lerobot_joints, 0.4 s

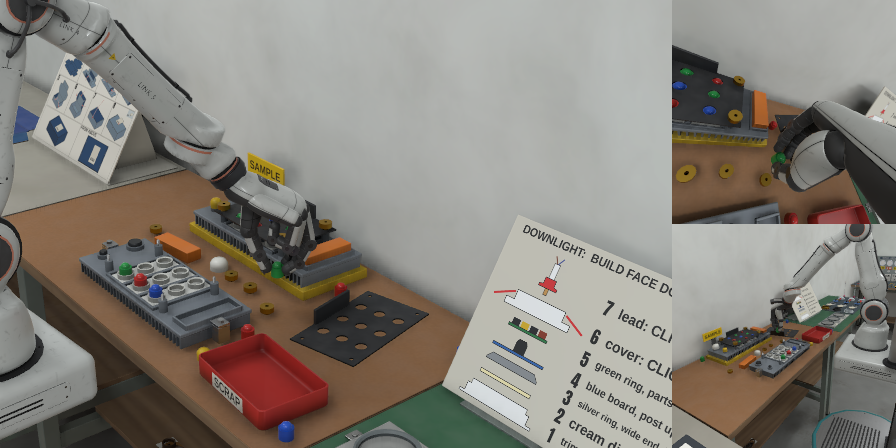R joints -3 12 126 -72 27 88, 601 -35 95, 2 0 -100, 83 -56 1, 15, tips 22 47 176, 33 84 178, 9 83 177, -14 61 79, -31 59 72. Torso joints 502. Base. Camera -460 -1275 909, 64 65 -41, 72 -69 1
{"j1.pos": -2.9, "j2.pos": 11.6, "j3.pos": 126.2, "j4.pos": -72.4, "j5.pos": 27.0, "j6.pos": 87.7, "grip.pos": 11, "thumb_x.pos": 21.5, "thumb_y.pos": 47.1, "thumb_z.pos": 175.9, "index_x.pos": 33.4, "index_y.pos": 84.0, "index_z.pos": 177.6, "middle_x.pos": 9.0, "middle_y.pos": 83.4, "middle_z.pos": 177.5, "ring_x.pos": -14.1, "ring_y.pos": 61.3, "ring_z.pos": 79.4, "little_x.pos": -31.1, "little_y.pos": 59.1, "little_z.pos": 72.1, "t1.pos": 502.3, "forward.pos": 0.0, "left.pos": 0.0, "turn_left.pos": 0.0}

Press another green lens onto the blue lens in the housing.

{"j1.pos": -18.3, "j2.pos": 4.3, "j3.pos": 132.2, "j4.pos": -68.8, "j5.pos": 47.4, "j6.pos": 96.0, "grip.pos": 0, "thumb_x.pos": 22.5, "thumb_y.pos": 54.5, "thumb_z.pos": 173.8, "index_x.pos": 32.6, "index_y.pos": 80.1, "index_z.pos": 176.2, "middle_x.pos": 8.4, "middle_y.pos": 79.5, "middle_z.pos": 175.5, "ring_x.pos": -14.6, "ring_y.pos": 61.0, "ring_z.pos": 79.4, "little_x.pos": -30.2, "little_y.pos": 58.8, "little_z.pos": 73.0, "t1.pos": 502.2, "forward.pos": 0.0, "left.pos": 0.1, "turn_left.pos": 0.0}
